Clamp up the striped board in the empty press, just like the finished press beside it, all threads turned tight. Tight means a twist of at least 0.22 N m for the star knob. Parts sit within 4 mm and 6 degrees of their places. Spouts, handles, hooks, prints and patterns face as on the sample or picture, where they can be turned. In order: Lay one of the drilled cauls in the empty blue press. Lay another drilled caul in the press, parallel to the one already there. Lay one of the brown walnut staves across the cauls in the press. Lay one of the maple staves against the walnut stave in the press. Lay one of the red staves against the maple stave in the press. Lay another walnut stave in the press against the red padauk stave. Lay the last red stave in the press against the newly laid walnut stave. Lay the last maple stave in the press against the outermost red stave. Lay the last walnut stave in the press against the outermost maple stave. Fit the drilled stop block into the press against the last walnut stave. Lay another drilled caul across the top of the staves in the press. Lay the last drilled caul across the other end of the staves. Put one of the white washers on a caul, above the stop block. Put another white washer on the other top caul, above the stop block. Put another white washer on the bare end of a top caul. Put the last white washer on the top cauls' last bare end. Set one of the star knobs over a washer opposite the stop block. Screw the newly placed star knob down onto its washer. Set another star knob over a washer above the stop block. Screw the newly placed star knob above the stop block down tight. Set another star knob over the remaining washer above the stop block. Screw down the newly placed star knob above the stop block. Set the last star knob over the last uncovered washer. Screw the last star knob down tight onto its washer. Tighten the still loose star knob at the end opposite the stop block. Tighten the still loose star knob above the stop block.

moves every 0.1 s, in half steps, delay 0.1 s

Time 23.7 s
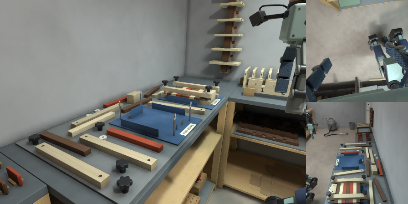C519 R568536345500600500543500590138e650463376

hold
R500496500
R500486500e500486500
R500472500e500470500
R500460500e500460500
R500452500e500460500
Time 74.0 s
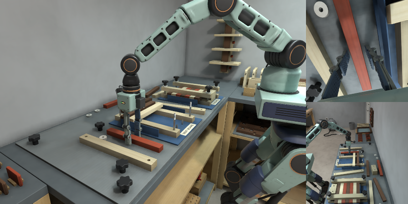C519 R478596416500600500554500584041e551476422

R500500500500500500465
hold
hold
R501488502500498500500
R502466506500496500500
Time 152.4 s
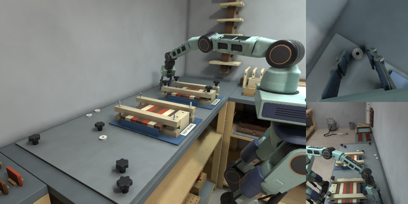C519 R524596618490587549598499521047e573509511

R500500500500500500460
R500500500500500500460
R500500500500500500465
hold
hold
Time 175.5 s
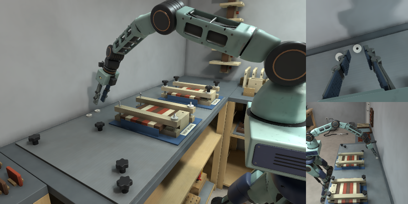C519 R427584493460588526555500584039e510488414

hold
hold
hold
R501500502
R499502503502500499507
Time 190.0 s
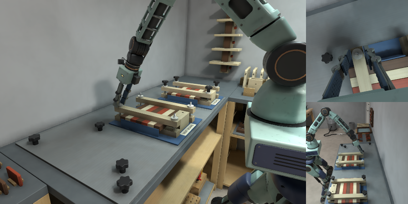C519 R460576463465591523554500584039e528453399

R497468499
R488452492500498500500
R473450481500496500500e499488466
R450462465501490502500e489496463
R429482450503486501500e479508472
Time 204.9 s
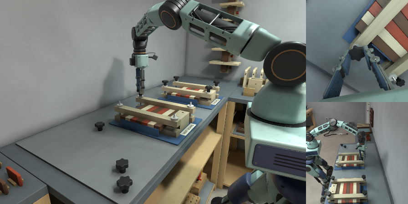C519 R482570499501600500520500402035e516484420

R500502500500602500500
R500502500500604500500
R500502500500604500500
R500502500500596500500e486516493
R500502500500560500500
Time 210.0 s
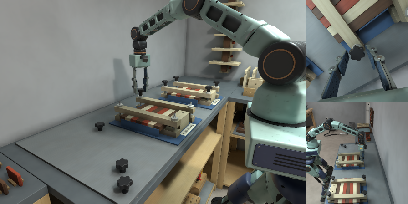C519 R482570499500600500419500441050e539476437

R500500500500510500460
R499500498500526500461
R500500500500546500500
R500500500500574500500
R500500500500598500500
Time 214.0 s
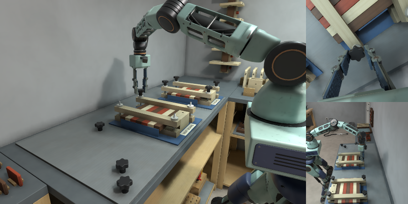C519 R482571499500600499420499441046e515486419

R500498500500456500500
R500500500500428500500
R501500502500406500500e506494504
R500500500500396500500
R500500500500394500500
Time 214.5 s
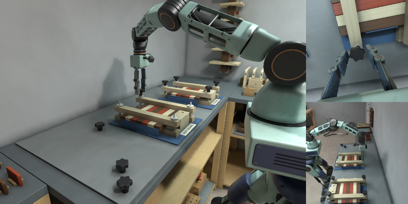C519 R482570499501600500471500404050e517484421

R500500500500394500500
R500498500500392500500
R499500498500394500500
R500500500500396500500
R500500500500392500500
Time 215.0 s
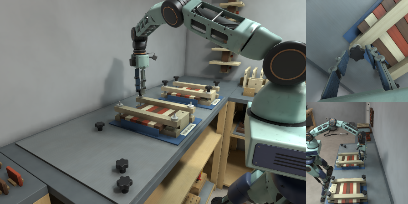C519 R482571499501600500565499424050e520480423

R500500500500394500500e511492506
R500500500500396500500
R500500500500394500500
R500500500500394500500
R500500500500394500500
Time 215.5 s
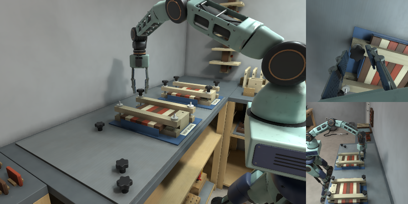C519 R482571499501600501599499516050e524477425

R500500500500394500500
R501498502500394500500
R500498500500394500500
R500500500500394500500
R500502500499394498500e512500508
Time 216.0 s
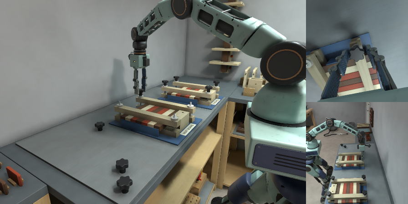C519 R482570499500600501539500592050e529475429

R500500500500394500500
R500500500500394500500
R502500499500394500500
R500500500500392500500
R500500500500394500500
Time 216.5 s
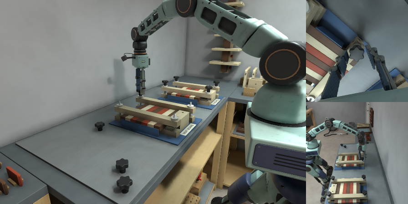C519 R482571499500600500443500582050e533475432

R500498500500394500500
R500500500500394500500
R500500500500394500500
R500500500500394500500
R500500500500394500500
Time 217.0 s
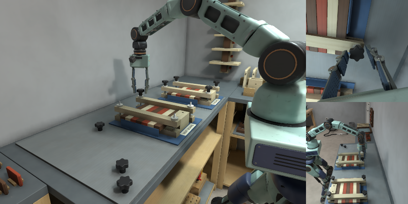C519 R482570499500600500400500495050e538476436

R500500500500402500500
R500500500500438500500
hold
hold
hold
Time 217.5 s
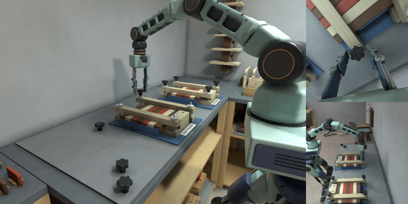C519 R482570499500600500419500441050e540476438

R500502500500502500460
R500500500500508500460
R500500500500524500460
R500500500500544500500e489496489
R500500500500572500500
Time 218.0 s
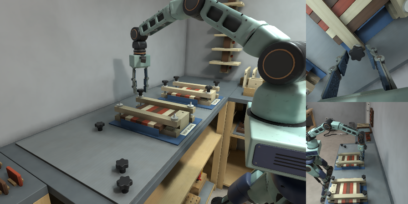C519 R482571499500600499409500458049e538476437

R500500500500594500500
R500500500500604500460
R500500500500606500500
R500500500500608500500
R500500500500606500500
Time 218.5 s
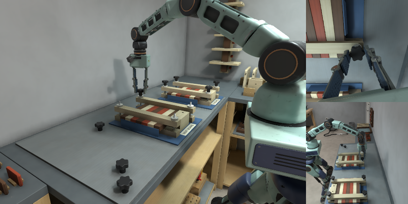C519 R482571499500600500413500550039e535475433

R500500500500606500500
R498500501500606500500
R498500501500606500500
R498500501500606500500
R498500501500608500500
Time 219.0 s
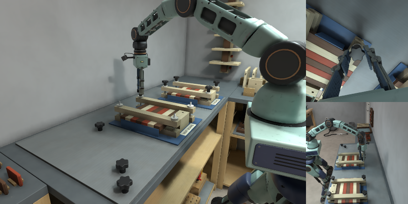C519 R482571499500600500496500600039e530475430

R498502501500606500500
R498502501500606500500e478508483
R498502501500608500500
R498502501500608500500
R498502501500608500500
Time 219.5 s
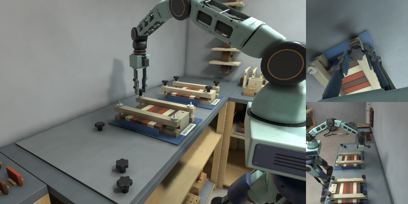C519 R482571499500600500583499556039e525477426

R498502501500606500500
R498502501500606500500
R500502500500608500500
R501502502500606500500
R501502502500608500500
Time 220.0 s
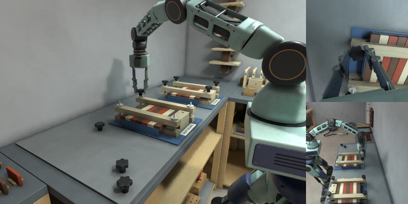C519 R482571499501600500591499459039e521479423

R500502500500606500500
R500502500500606500500
R500502500500606500500
R500502500500606500500e483516490
R500502500500606500500
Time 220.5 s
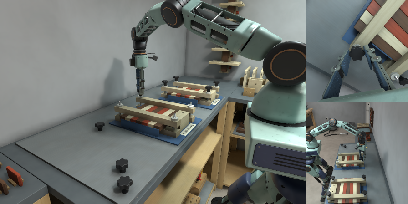C519 R482571499501600500525500403039e519481422

R500502500500608500500
R500502500500608500500
R500502500500606500500
R500502500500600500500
R500502500500562500500
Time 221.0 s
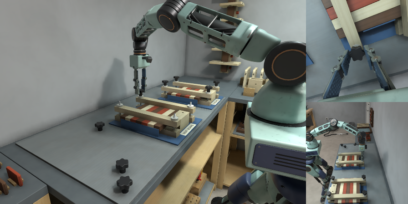C519 R482571499500600500431500427039e515485420

R500502500500522500500
hold
hold
R500502500500496500510
R500502500500490500500
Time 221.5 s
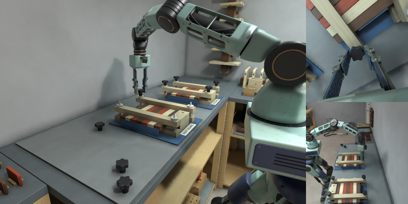C519 R482571499500600500419500441039e515486419

R500502500500476500500
R500498500500456500500
R501498502500430500500
R500500500500408500500e506494504
R500500500500402500500
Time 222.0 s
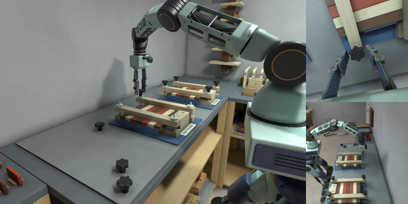C519 R482571499501600500451500413050e516485420

R499500498500398500500
R500498500500398500500
R501500502500398500500
R500500500500398500500
R500500500500400500500
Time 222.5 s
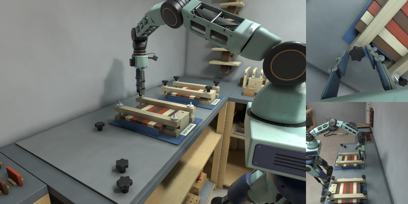C519 R482571499501600500552499415049e519481422

R500498500500400500500
R500500500498400501500e509494507
R500500500498398501500
R500502500500398500500
R500500500500398500500
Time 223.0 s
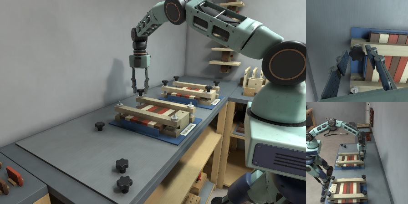C519 R482571499501600500599499484050e522479424

R500498500500398500500
R500500500500398500500
R500500500500400500500
R500500500500400500500
R500500500500398500500
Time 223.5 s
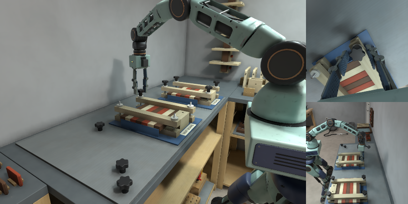C519 R482571499501600500569499572050e526477427

R500500500500398500500
R500500500500400500500
R500500500500398500500
R500500500500398500500
R500500500500400500500
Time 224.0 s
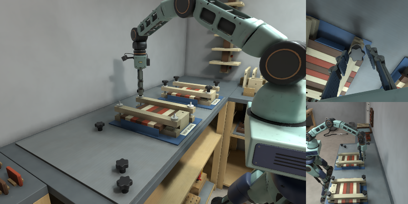C519 R482571499500600500480500598050e530475430

R500500500500398500500e512500508
R500500500500398500500
R500498500500398500500
R500498500500398500500
R500500500500406500500
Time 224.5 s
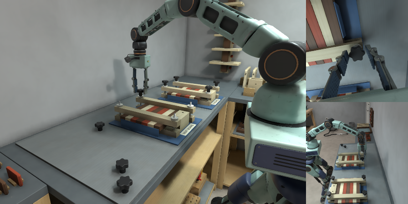C519 R482571499500600500408500539050e534475433

R500502500500442500500
hold
R500500500500498500500
hold
R500500500500502500460
R500500500500504500460
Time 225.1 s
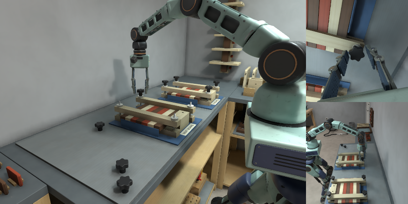C519 R482571499500600500400500505049e536476435

R500500500500508500460
R500500500500524500464
R500500500500544500500
R500500500500570500500
R500500500500590500500
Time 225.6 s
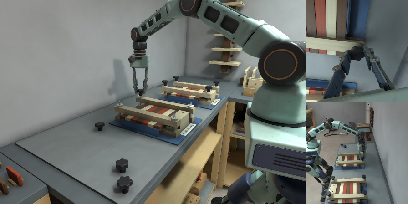C519 R482571499500600500405500530035e535475434

R500500500500600500500
R500500500501600502500
R498500501501602502500
R498500501500600500500
R498500501500602500500e480502483
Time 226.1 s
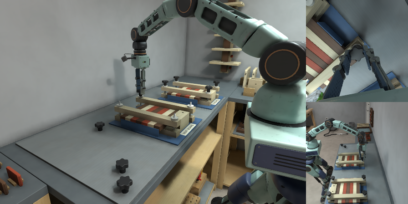C519 R482571499500600500468500595035e531476431

R498500501501602502500
R498500501500602500500
R498500501500602500500
R498500501500600500500
R498500501500600500500
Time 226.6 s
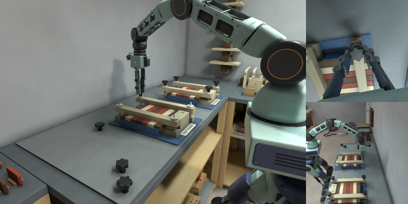C519 R482571499501600500552500585035e527476428

R498500501500602500500
R498500501500600500500
R498502501500602500500
R500502500500602500500
R500502500500602500500
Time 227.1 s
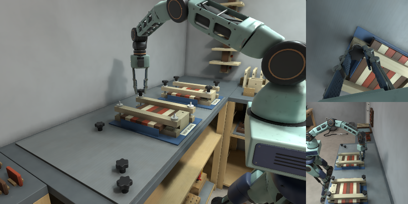C519 R482571499501600500600499496035e523479424

R500502500500602500500e482514488
R500502500500602500500
R500502500500602500500
R500502500500600500500
R500502500500602500500
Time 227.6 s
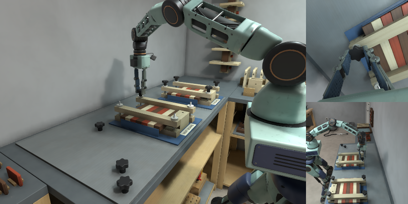C519 R482571499500600500562500422035e519481422

R500502500500602500500
R500502500500602500500
R500502500500602500500
R500502500500602500500
R500502500498602501500
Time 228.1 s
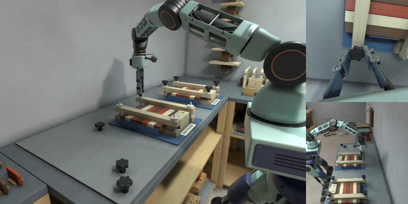C519 R482571499500600500462500407035e516484420

R500502500498594501500e487516495
R500502500500558500500
R500502500500520500500
R500502500498504501500
hold
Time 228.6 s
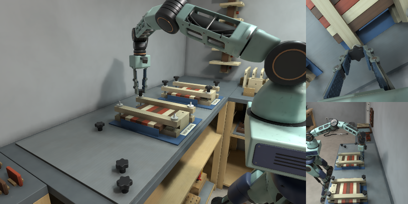C519 R482571499500600500419500441035e514486419

hold
R500502500498500501515
hold
hold
hold
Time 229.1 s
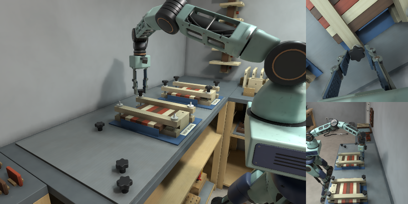C519 R482571499500600499419500441050e514486419

hold
R500500500500496500500
R500500500500490500500
R500498500500476500500
R500498500500458500500
R500500500500430500500
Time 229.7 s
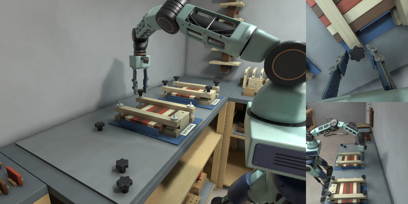C519 R482571499500600499428500431050e515486420

R500500500500410500500
R500500500501400502500
R500500500501400502500
R500500500500398500500
R501500502500400500500
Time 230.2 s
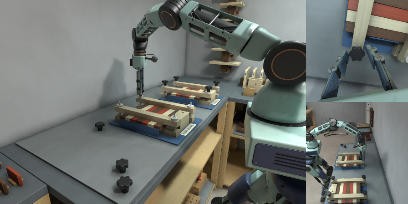C519 R482571499500600499506499400050e518482422

R500500500500398500500
R500500500500398500500
R500498500500400500500e508494503
R500494500500406500500
R499478498500442500500
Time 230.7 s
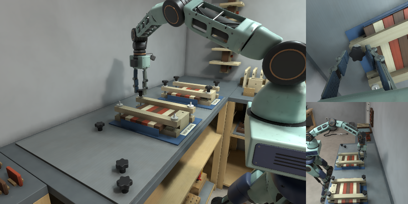C519 R482571499501600500585499447050e521480423

R500460496500478500500
R498456475500488500500
R495464448500484500500
R494480418500474500500
R495496400500468500500
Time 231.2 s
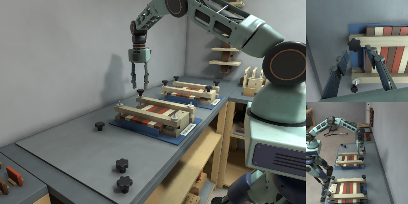C519 R481562491500600500596500472050e522468414

R493506392500464500500
R493508390499464498500
R493510390499464498500
R493512390499464498500
R494512389499462498500
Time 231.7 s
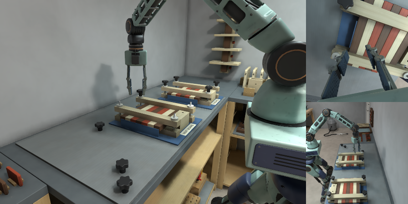C519 R480563465500600501600500502050e525456399

R493512390500462500500
R493512392500464500500
R493514392497466499500
R493514390497464499500e513482453
R492514395499464498500
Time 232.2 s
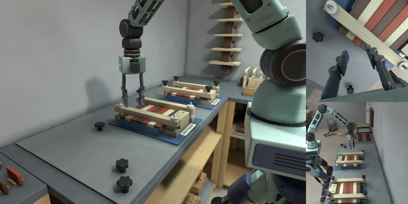C519 R478568431500600501592500540050e532445382

R493516392499464498500
R493516390500464500500
R493516392500464500500
R493516392498464501500
R493518392497464499500
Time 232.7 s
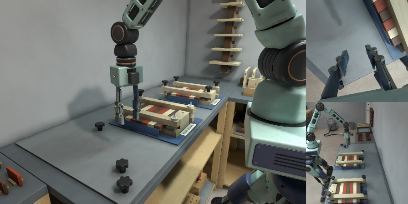C519 R476572402500600502572499569050e535442371

R494518394500464500500
R494520394500464500500
R494522403500468500500
R495526432497478499500
R499526466497488499500
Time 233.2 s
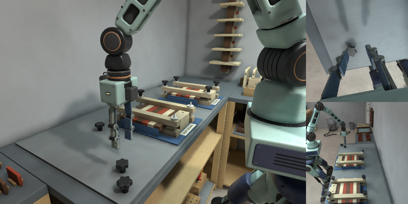C519 R474577374500600502547498588050e534444363

R499516487
hold
hold
hold
hold
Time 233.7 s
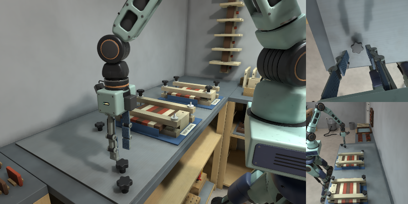C519 R474580371500600501544499590050e532445363

R500516500500496500503
R503534501500494500500
R503546501
R502546499
R500538500
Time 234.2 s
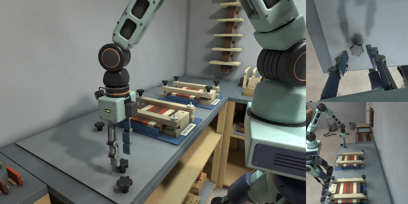C519 R474587372500600501541499591053e528448363

R500526500
R500514500
hold
hold
hold
